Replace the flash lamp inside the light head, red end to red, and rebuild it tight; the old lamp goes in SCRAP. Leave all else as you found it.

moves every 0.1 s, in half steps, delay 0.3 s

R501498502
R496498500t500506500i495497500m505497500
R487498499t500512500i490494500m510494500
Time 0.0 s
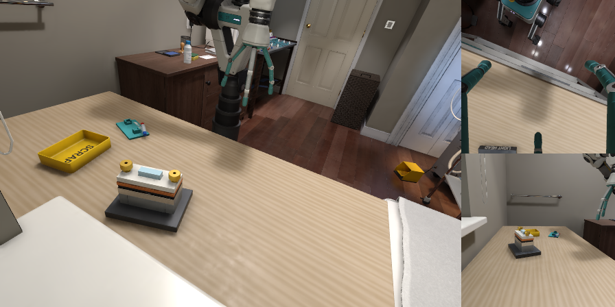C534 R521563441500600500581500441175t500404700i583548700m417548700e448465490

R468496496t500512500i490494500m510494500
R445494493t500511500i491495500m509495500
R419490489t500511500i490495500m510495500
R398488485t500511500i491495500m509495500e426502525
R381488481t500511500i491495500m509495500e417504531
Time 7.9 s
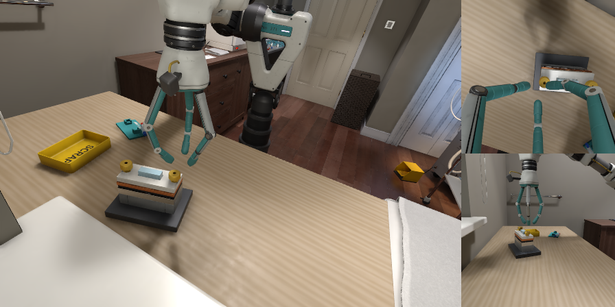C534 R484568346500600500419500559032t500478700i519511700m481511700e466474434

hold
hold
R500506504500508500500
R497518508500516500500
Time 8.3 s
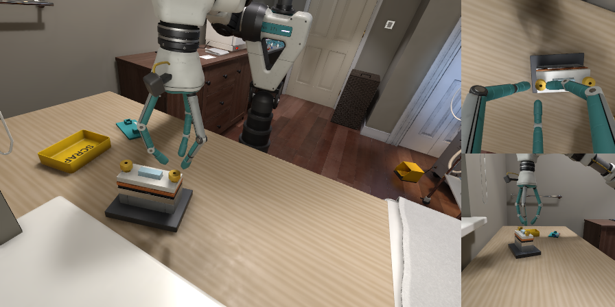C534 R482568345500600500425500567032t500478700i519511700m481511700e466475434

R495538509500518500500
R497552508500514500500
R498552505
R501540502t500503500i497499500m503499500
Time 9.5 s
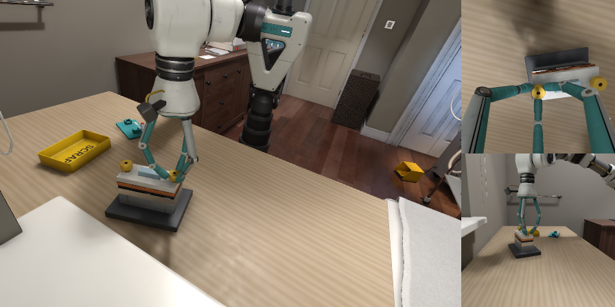C534 R481579346500600500432500573021t500484700i515509700m485509700e465478433

R503498503498450501500
R503498501500448500500
R503498501500460500500
R503498501500476500500
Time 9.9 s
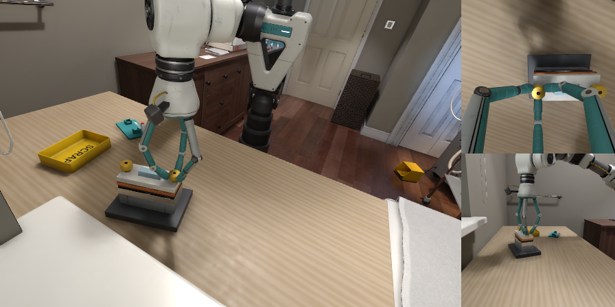C534 R481579346500600500421500561018t500485698i513509699m486508699e464479433

hold
hold
hold
hold
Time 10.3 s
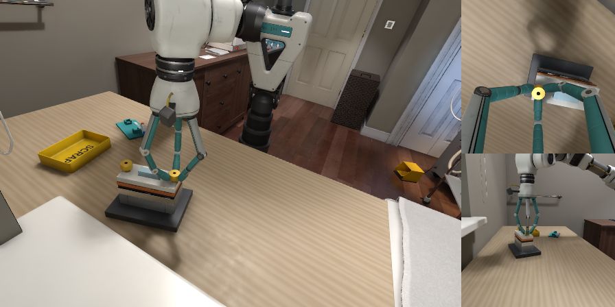C534 R481579346500600500410500544018t500485698i513509699m486508699e462481433

R503498501500478500500t500519493i475484488m527487488e499508498
R503496501500450500500
R503496501500414500500t500518494i476484489m526487489e489518500
R503498501500388500500
R503498501500370500500t500517494i477485489m525487489
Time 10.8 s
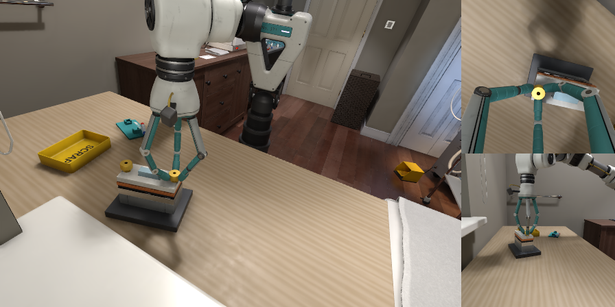C534 R481579346500600500409500541018t500485698i513509699m486508699e462481433

R503498501500364500500e476534499
R503496501497360499500
R503498501499360498500e482530499
R503498501500358500500
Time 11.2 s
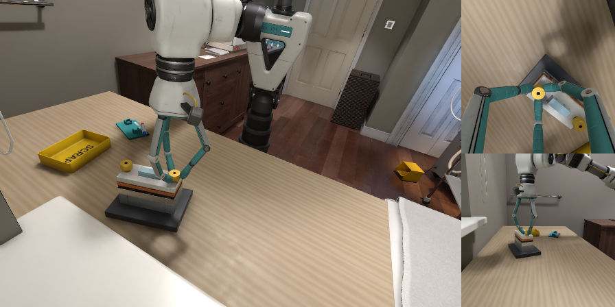C534 R481579346500600500401500487018t500485698i513508699m486508699e459484433

R503498501500358500500e490528496
R503498501498358501500
R503496501500358500500
R503498501500358500500e488530498
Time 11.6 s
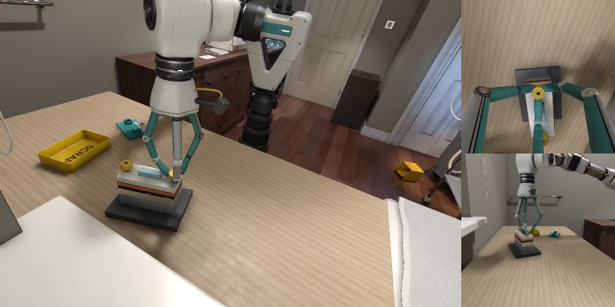C534 R481579346500600500438500422018t500485698i513508699m486508699e455488433

R503496501500358500500
R503496501500358500500e495520498
R503498501500358500500
R504498500500358500500
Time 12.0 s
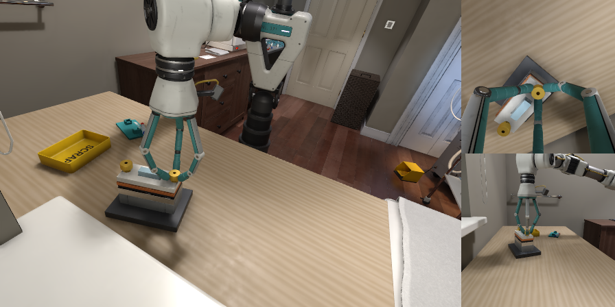C534 R481579346500600500512500401018t500485698i513508699m486508699e453492433

R504498500498358501500e494524496
R504498500498358501500
R503496501498358501500e497516497
R503496501500358500500t500517494i476487489m524488489
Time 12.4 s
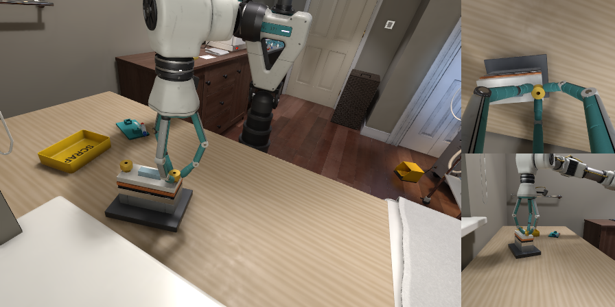C534 R481579346500600500579500438018t500485699i514508699m486508699e451495433

R503498501500358500500
R505498502500358500500e498520496
R503496503500358500500
R503496503498358501500
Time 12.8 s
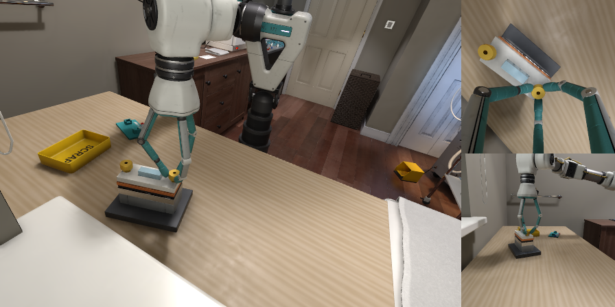C534 R481579346500600500599500512018t500485698i514508699m487508699e450498433

R503498501498358501500e497516499
R503498501498358501500
R503496501500366500500
R503498501500402500500
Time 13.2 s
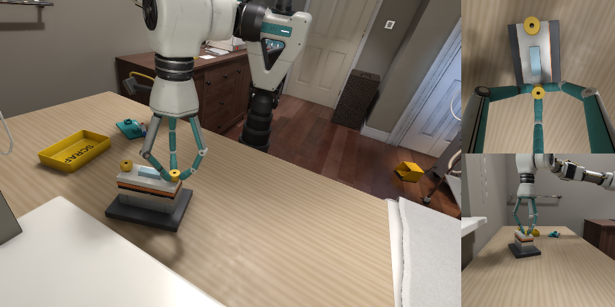C534 R481579346500600500562500579018t500484698i514508699m487508699e449501433

R503498501500444500500
hold
hold
hold
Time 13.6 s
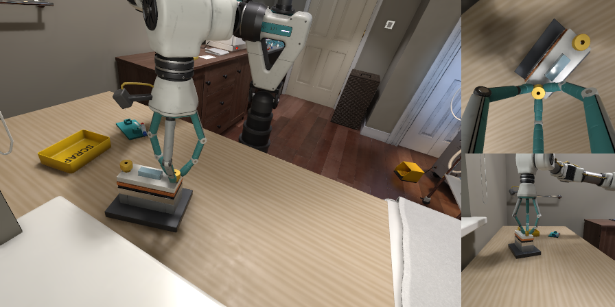C534 R481579346501600500494500600018t500485698i514508699m487508699e449503433

hold
R503496503500504500500t500508498i487493496m512493496
R503496503500510500500t500501500i500500501m500500501e504494498
R503498501500522500500t500499500i501501500m499500500
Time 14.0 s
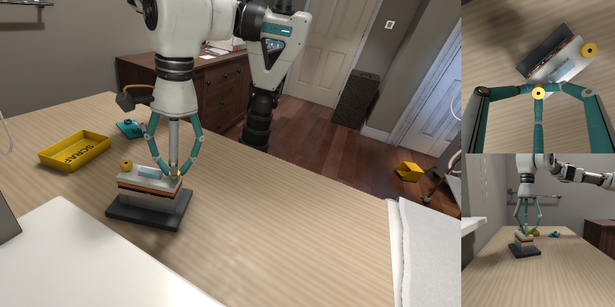C534 R481579346500600500484500599018t500485698i514508699m487508699e449504433

R503498501500540500500t500499499i501501499m499501499
R503498501500574500500t500498499i501501499m499501499
R503498501500606500500m498501500e506490498
R503498501500630500500
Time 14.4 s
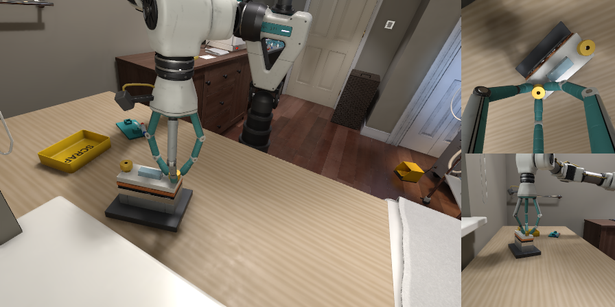C534 R481579346500600500491500600022t500483699i516509700m485509699e449503433

R503496503500640500500m499500500
R503496503501644502500i501501500e507490497
R501496502501646502500t500499501m499500500
R503498501500646500500e509486496
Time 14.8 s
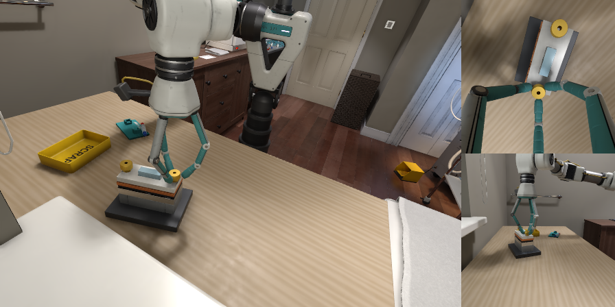C534 R481579346501600500547500588025t500481698i517510699m484510699e449501433

R503498501500646500500t500499501
R503498501500646500500m499500500e510484498
R503498503500646500500t500499500
R503498501500646500500t500499500i501500500e510484498
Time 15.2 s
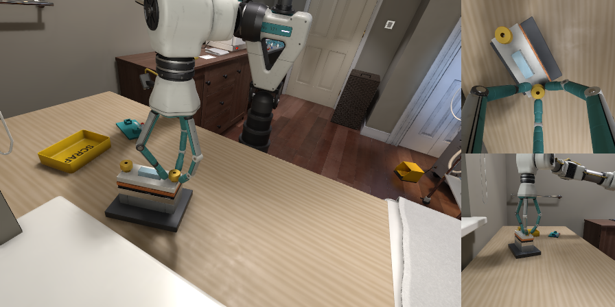C534 R481579346500600500596500528027t500480699i518510699m483510699e450499433

R503498501500646500500
R503496501500646500500e512484497
R503496501500646500500
R503496501500646500500e516482496
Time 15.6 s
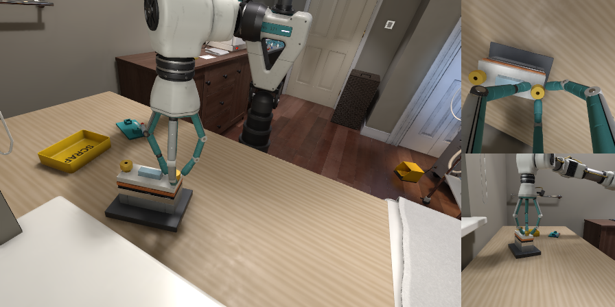C534 R481579346500600500586500450029t500479699i518510699m482510699e451496433

R501498502500646500500
R501498502500646500500e517480495
R503498501499646498500
R503496501500646500500e520478496
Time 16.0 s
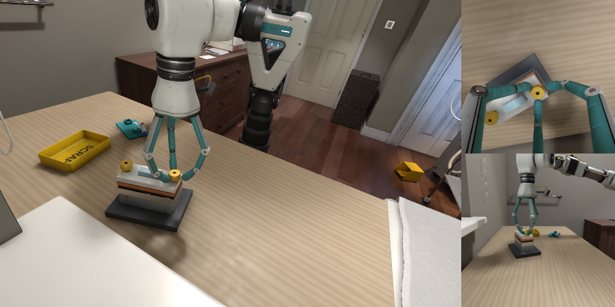C534 R481579346500600500523500403029t500479699i519510699m482510699e452493433

R503496503500646500500
R503496503500646500500e522478495
R503498503500646500500
R501500502500646500500
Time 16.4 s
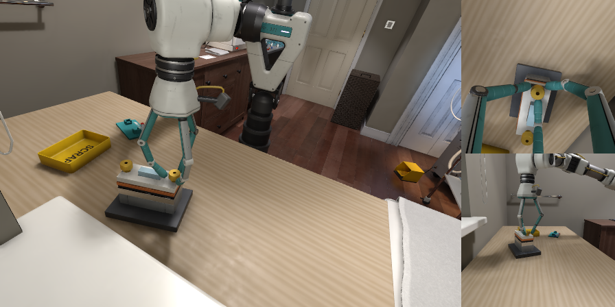C534 R481579346500600500446500416029t500479699i519510699m482510699e455489433

R503496501500646500500e524478496
R503496501500646500500
R503496501500642500500t500502500i498499500m501499500e532476493
R503498501500622500500t500504500i496498500m503498500
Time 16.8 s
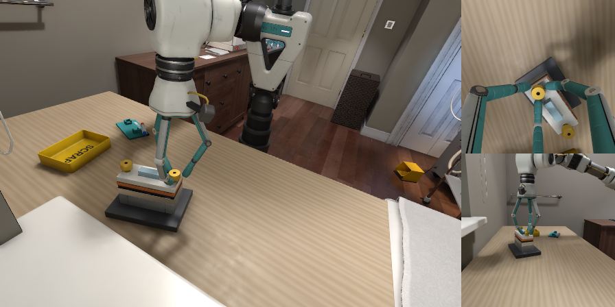C534 R481579346500600500402500481029t500479699i519510699m482510699e458485433

R501498502500594500500t500504500
R501496502500564500500t500504500i496498500m503498500
R503498501500540500500t500504500i500501500m499500500
R503498501500516500500t500503499i495498499m505497499
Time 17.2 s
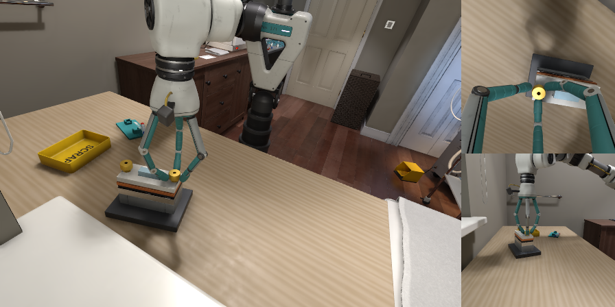C534 R481579346501600500415500553024t500482699i516509699m484509699e462480433

R503498503501496502500t500510496i485493494m514492494e505506496
R502498504501470502500t500512495i481490492m517490493e501508497
R502498504500444500500i482492493m516491494
R502496504500412500500m516493495
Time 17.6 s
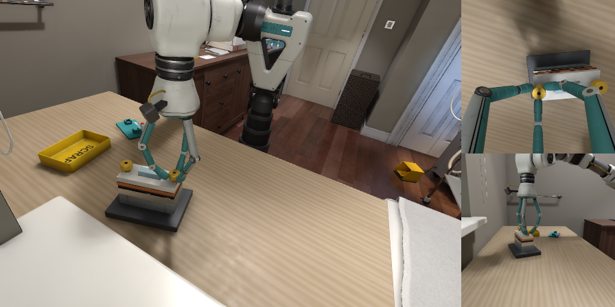C534 R481579346501600500428501570021t500484699i516508700m485509699e463479433

R502496504500386500500i483491493m517494494e478528499
R501496502498368501500t500512496i482489493m519494494
R501496502498360501500t500514495i480487491m522493492e476530499
R501496502500358500500t500515495i479486491m524493492
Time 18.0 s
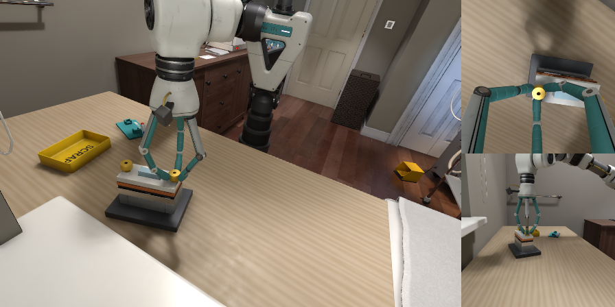C534 R481579346500600500410500543019t500485698i514509699m485506699e462480433

R501496502500356500500t500516494i477486490m525492490e478536499
R500496500500356500500e481536497
R502496499498354501500m525492491
R502496499498354501500m525493491e486530497
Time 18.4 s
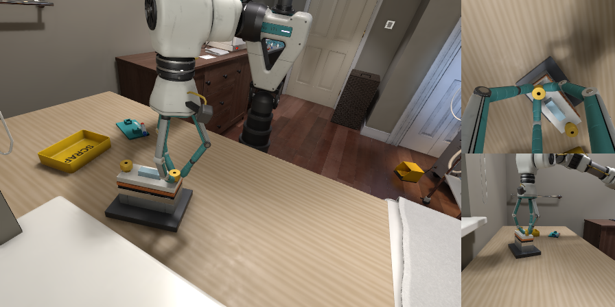C534 R481579346500600500405500468019t500485698i514508699m485507699e458484433

R502496499500356500500
R502496499500356500500e490528498
R504496498500356500500
R504496498499354498500e494524496
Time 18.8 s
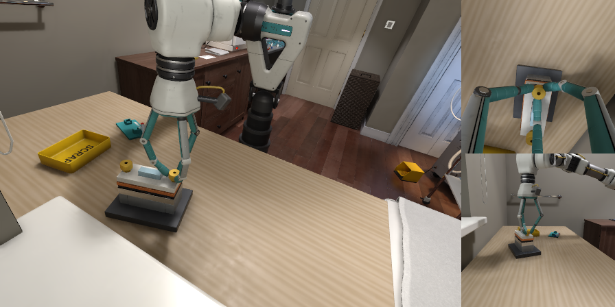C534 R481579346500600500457500410019t500485698i515507699m486507699e454489433

R504496498500354500500
R504496498500354500500
R506496500498356501500e494524496
R506496500498356501500
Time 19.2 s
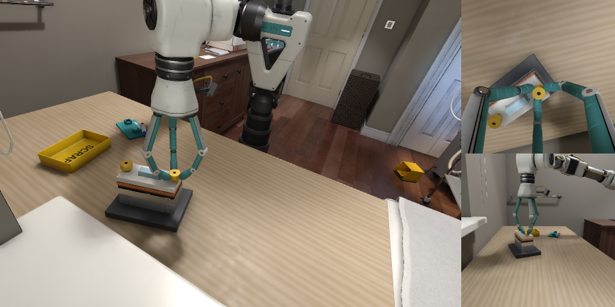C534 R481579346500600500535500406019t500485698i515507699m486507699e452493433

R506496500500356500500t500516495m525494491e497520499
R507496501500354500500
R507496501500354500500e498520496
R507496501500354500500
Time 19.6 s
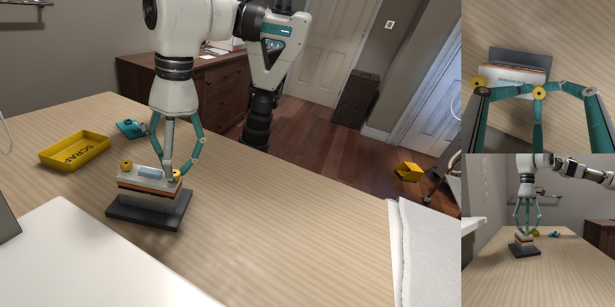C534 R481579346500600500592500460019t500486698i515507699m486507699e451496433

R507496501500354500500i474490490m523490491e499518498
R506496504500354500500
R506496504500362500500i473491490m522488491
R506496504500400500500e501510497
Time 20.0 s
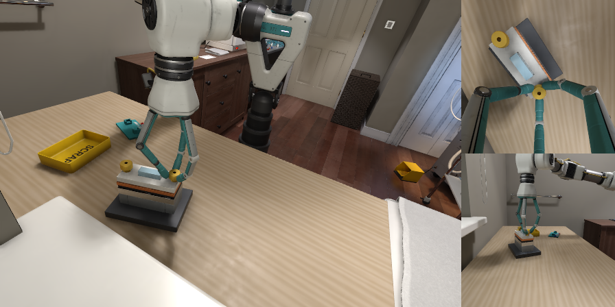C534 R481579346500600500592500538019t500486698i516505699m487510699e450499433

R506496504500442500500
Ri473491490
hold
hold
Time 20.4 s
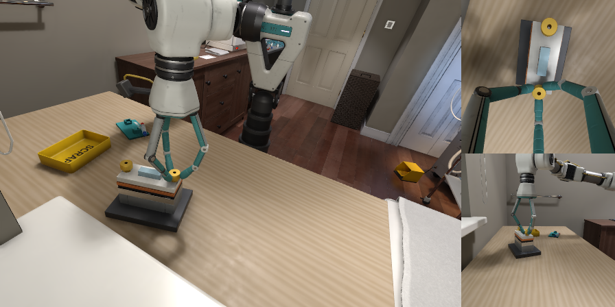C534 R481579346500600500548500588019t500486698i515506699m486509699e449502433

hold
Ri473492490
R504496505500504500500t500508498i486496496m512494496
R504496505500508500500t500499500i500499500m501500500
R504496505500516500500i501500500m499501500
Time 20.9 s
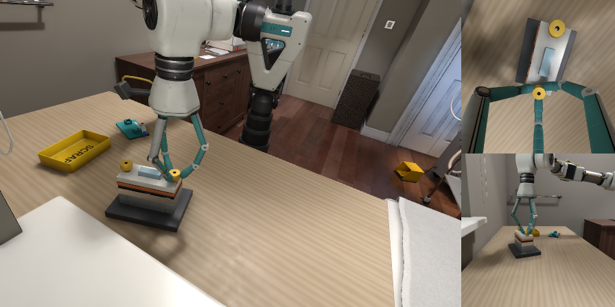C534 R481579346500600500541500591019t500486698i515506699m486509699e449501433

R503498503500530500500t500499500i501501500m499501500
R503498503500556500500t500499500i501502500m498501500
R503498501500588500500e506496498
R503498501500616500500
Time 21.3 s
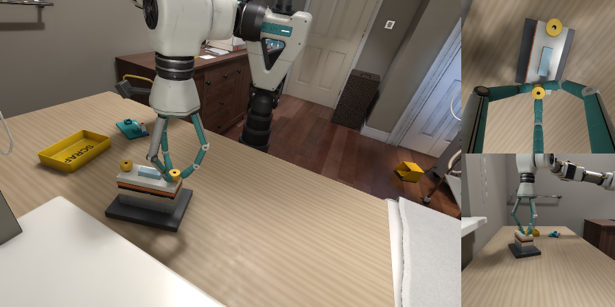C534 R481579346500600500546500589023t500483699i517506699m485509699e449501433

R503496501500632500500t500500499e509486496
R503498503500638500500
R503498501500640500500
R503498501500640500500e509488496
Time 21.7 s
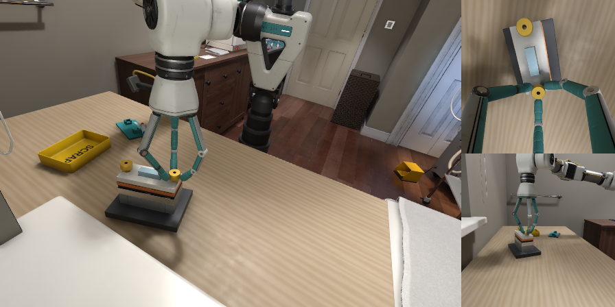C534 R481579346500600500582500557025t500482699i518508699m483510699e449500433

R503496501500640500500t500501500
R503496501500640500500e513484495
R503498503502640499500t500499501i500501500
R503496503500640500500e513484495
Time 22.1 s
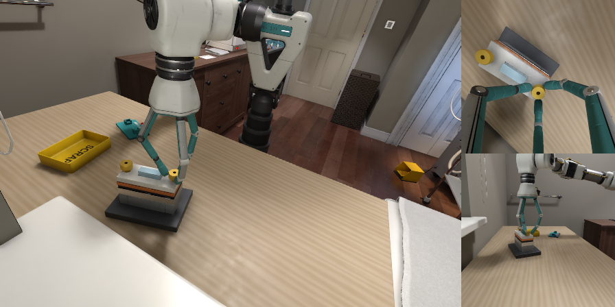C534 R481579346500600500599500484026t500482698i518508699m483510699e450498433

R503498503500640500500
R503498501500640500500i500501500m499500500e514482496
R503498501500640500500t500499500
R503496501500642500500i500501500e517480495
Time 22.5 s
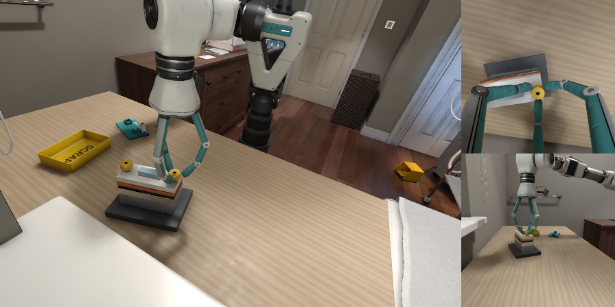C534 R481579346500600500559500419026t500481699i518509699m483510699e451495433

R503498501500642500500t500499500
R503496501500642500500i501501500e516480497
R503496501500640500500
R503496501500640500500e518480497
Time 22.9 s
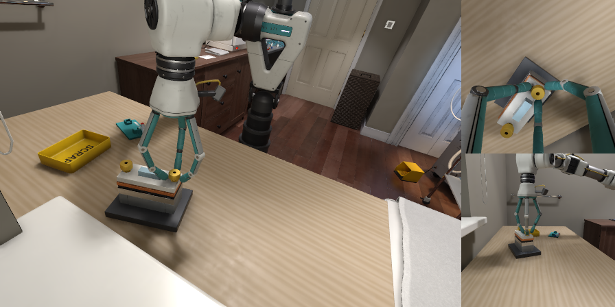C534 R481579346500600500485500401028t500480699i518510699m482510699e453491433

R501498502500640500500t500499500m499500500
R501498502500640500500e522478495
R503498501500640500500
R503496503500640500500e527476493
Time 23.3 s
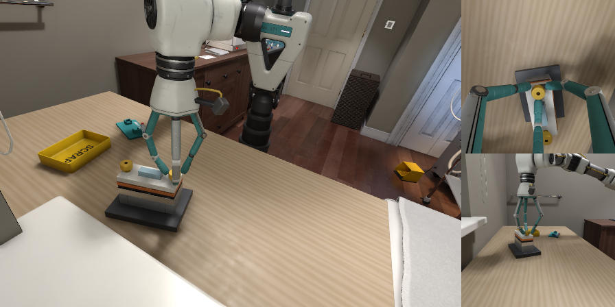C534 R481579346500600500420500440029t500479699i519510699m482510699e456488433

R503498503500640500500
R501496502500628500500t500504500i496498500m504498500
R503498501500606500500e523488492
R503496501500576500500i496498500m504498500
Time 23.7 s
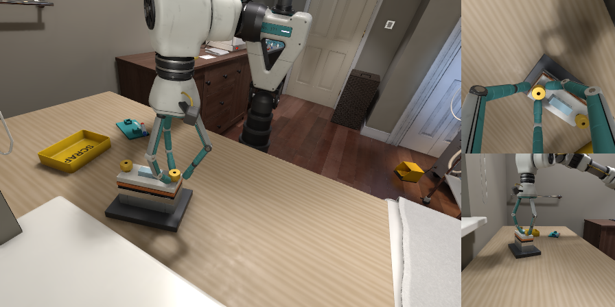C534 R481579346501600500401500514030t500479699i519510699m481510699e459483433

R503496501500550500500t500504500i495498500m504498500
Ri499500500m500499500
R503498501501506502500t500499500i498500499m501498499
R503498501501484502500t500506498i488495496m510493496
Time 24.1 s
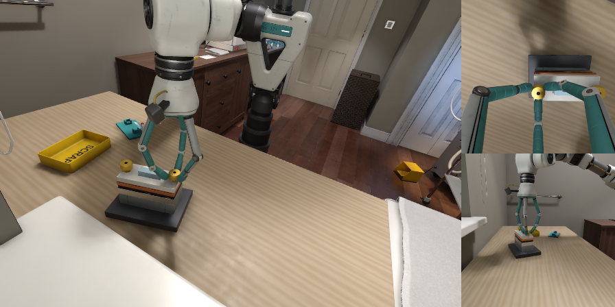C534 R481579346501600500424501565023t500482699i516508700m485509700e462480433

R503498501500460500500t500514495i479489492m520488492
R503498501500430500500t500518493i475486489m525485489e487520499
R503498503498398501500
R503496503498376501500m526487489e478526499
